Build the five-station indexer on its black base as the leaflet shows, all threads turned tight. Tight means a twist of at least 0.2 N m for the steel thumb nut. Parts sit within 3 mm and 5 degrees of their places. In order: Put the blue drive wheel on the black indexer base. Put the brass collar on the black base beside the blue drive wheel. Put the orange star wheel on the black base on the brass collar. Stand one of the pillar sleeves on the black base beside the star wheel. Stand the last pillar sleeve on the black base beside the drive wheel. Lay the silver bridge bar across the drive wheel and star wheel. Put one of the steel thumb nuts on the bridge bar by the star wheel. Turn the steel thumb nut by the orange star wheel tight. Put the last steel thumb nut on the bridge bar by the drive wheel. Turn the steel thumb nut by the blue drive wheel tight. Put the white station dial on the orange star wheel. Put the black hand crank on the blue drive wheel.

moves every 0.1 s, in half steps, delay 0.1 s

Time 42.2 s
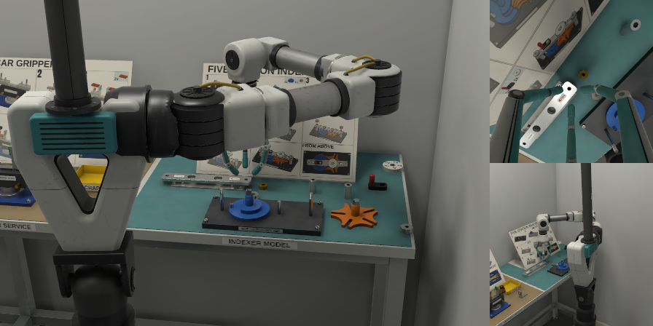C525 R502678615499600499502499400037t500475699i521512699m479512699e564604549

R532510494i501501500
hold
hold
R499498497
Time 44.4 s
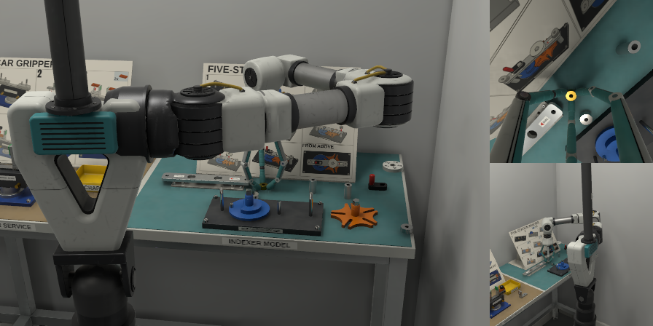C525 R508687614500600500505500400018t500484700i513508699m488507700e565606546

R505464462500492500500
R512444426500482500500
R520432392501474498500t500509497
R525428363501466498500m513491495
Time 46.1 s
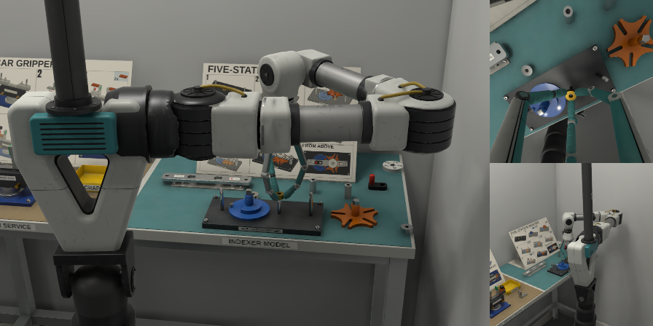C525 R516673575500600500538500408016t500484699i512507699m489506699e573602507

R499508497
R498510499
R498510499
R498508499
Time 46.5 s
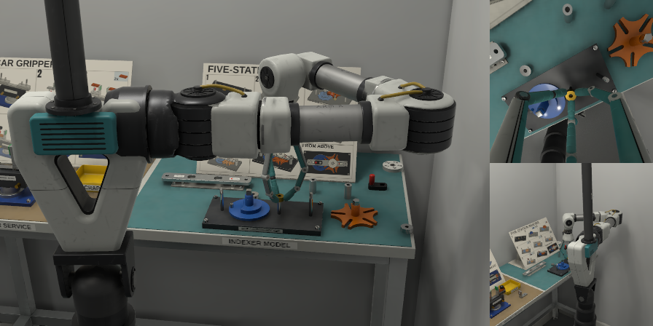C525 R517675575500600500538500408016t500484699i512507699m489506699e573602507

hold
hold
hold
Ri488492495m512491494
R496500498
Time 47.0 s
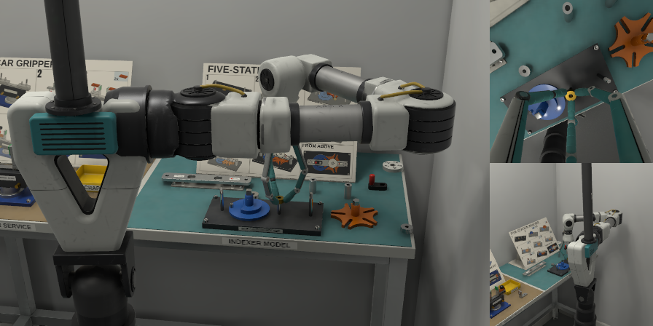C525 R517676575500600500538500408016t500484699i512507699m489506699e573602506

R496510498
R497522496
R496532498
R498538499
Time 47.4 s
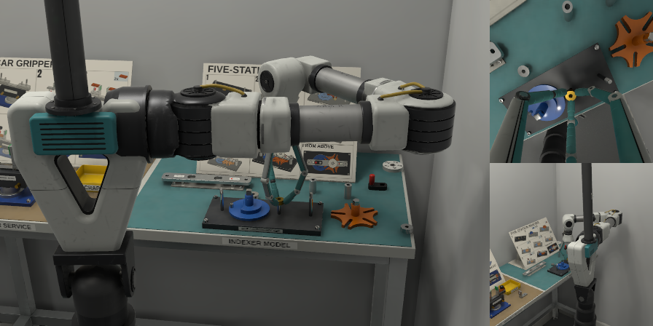C525 R516677575500600500538500407016t500484699i512507699m489506699e573602507

R498532499
R498524499
hold
hold
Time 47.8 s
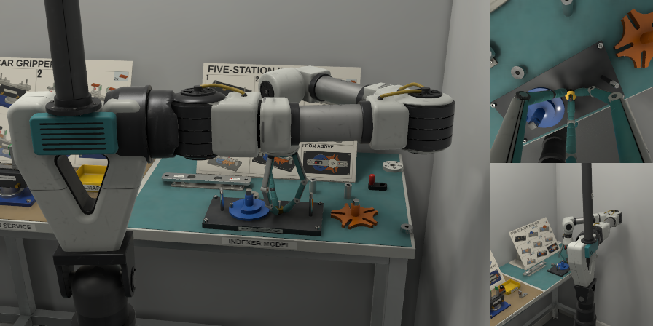C525 R516683575500600500538500408016t500484699i512507699m489506699e573602507

hold
hold
Rt500508498i491494497m509493497
Rt500503499i497498499m503498499
Rt500499500i501500500m499500500
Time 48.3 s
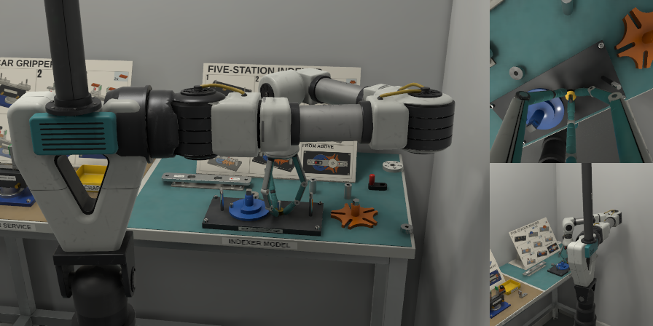C525 R517684575500600500538500408016t500484699i512507699m489506699e573602507

Rt500499500i501500500m499501500
Rt500498500i502501500m499501500
Rt500498500i502501500m499501500
Rt500494500i506503500m494503500
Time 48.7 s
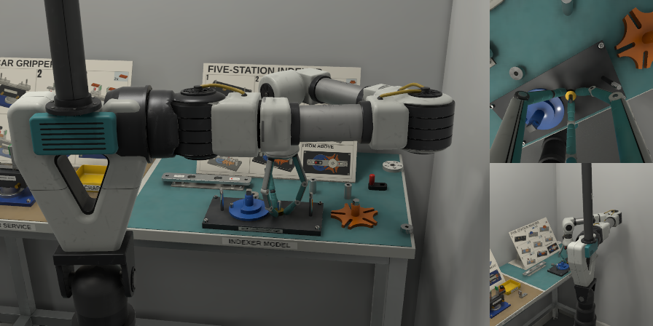C525 R517684575500600500538500408021t500482699i514508699m487508700e573602507

Rt500495500m494504500
Rt500497500i504503500m495503500
hold
R497494496
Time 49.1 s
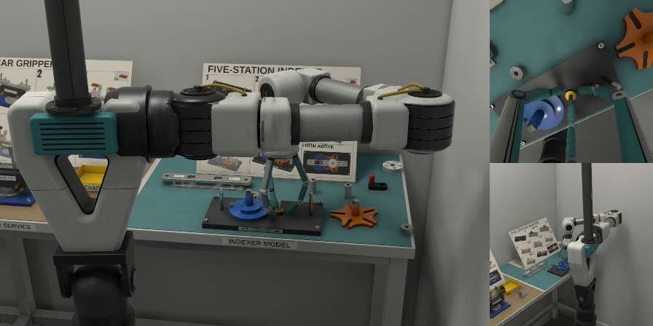C525 R517684575500600500538500408033t500477699i519511699m481511700e573602507

R497480496
R497460496t500498500i502501500m498501500
R498432499
R505412498e501502485
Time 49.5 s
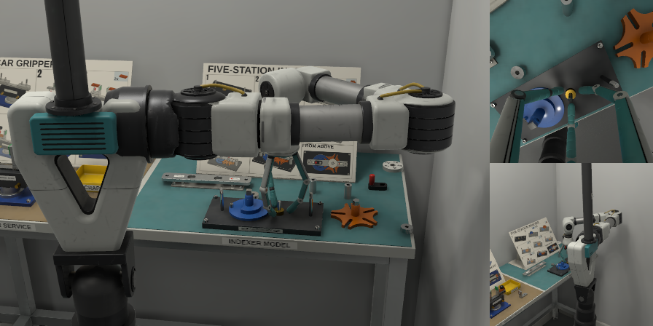C525 R517681575500600500538500407036t500476699i521512700m479512700e573602506

R530412499e499504470
R561424499
R602446497500502500500
R635466498
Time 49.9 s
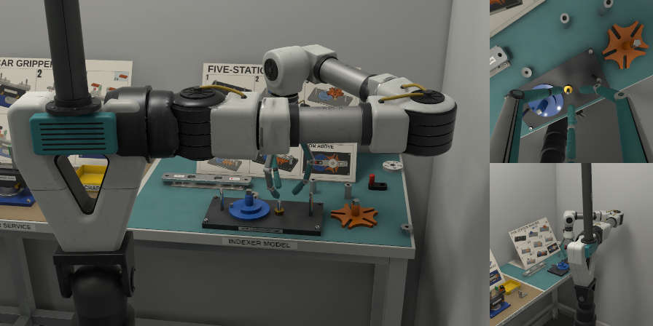C525 R522668575500600500538500408038t500475699i522513700m478512700e573602501

R656486497500504500500e487506418
R665500497
R653512498
R633522497499502497500
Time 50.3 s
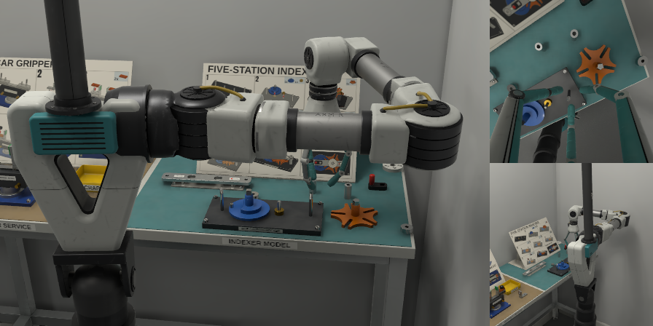C525 R545666575499600500537500407038t500475699i522513700m478512700e571603489

R593532497
R555536496
R523528498
hold
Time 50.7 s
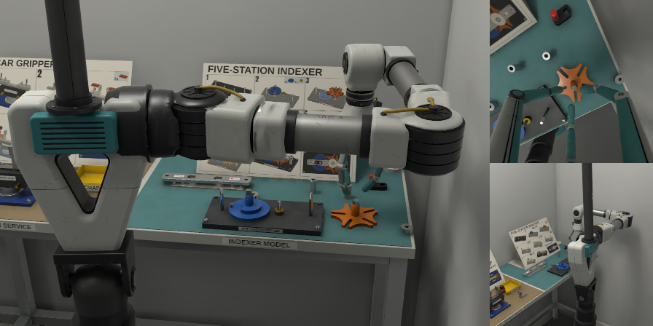C525 R560670575499600499536500407038t500475699i522513700m478512700e570602487

hold
hold
hold
R497508496
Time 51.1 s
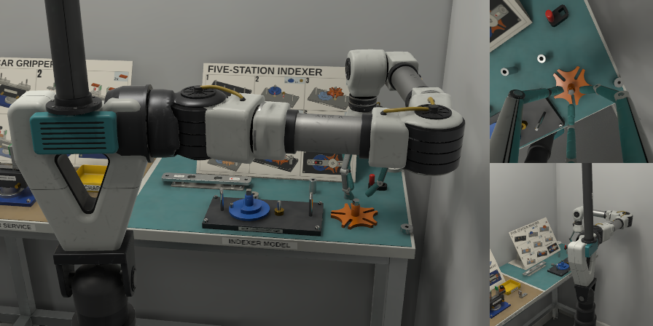C525 R561673575500600499536500407038t500475699i522513700m478512700e570602487

R497520496
R497536496e499508497
R496546498
R496550498
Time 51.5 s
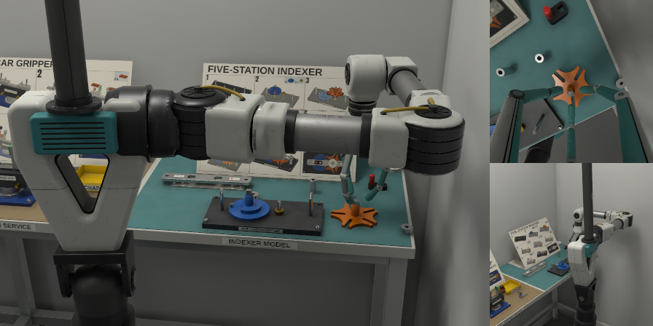C525 R561677575500600499536500407038t500475699i522513700m478512700e570602487

R496546498t500502500i498498500m503498500
R498536499t500504500i496497500m505497500
R498524499i496497500
Rt500504500i496498500m505497500
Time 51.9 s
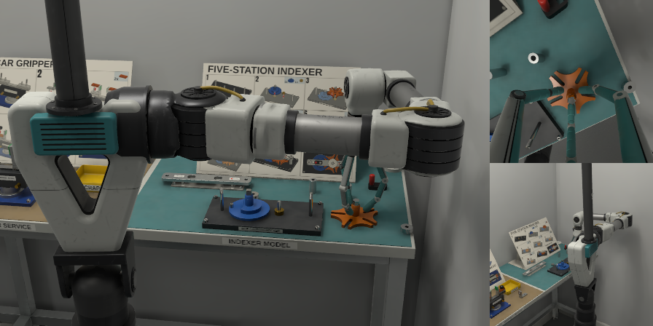C525 R561684575500600499536499407029t500478699i518510700m483510700e570603487

Rt500504500i495498500m505497500
Rt500504500i496498500m505497500
Rt500504500i496498500m505497500
Rt500504501i496497500m505497500
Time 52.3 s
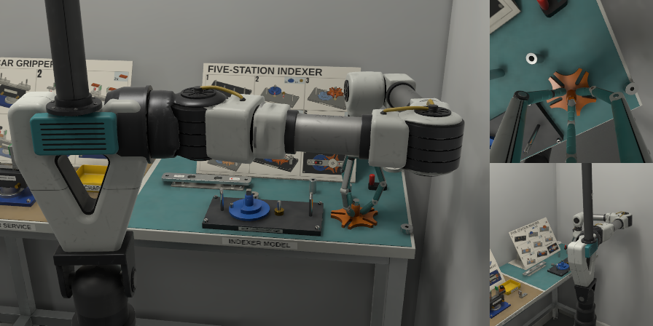C525 R561685575500600499536500407019t500483699i514508700m487507700e570602487

Rt500504501i496497500m501500500
Rt500505500i500500499m500500499
Rt500504498i494497497m507496497
R497496496t500507497i489494496m514492495
R495480497503502499500i488493496
R488460496503504499500m512493496
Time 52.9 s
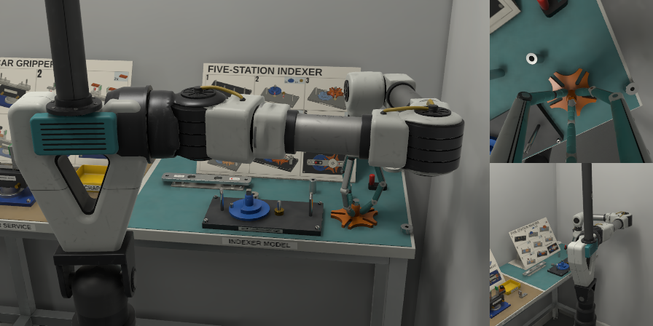C525 R561685575500600500536500407015t500486699i513507699m489506700e570602487

R467424499500512500500i489495497
R443396498500520500500t500507497e502504510
R411378500500532500500t500508497i488495496m512493495
R385376499500542500500t500509497i487494495m514492495
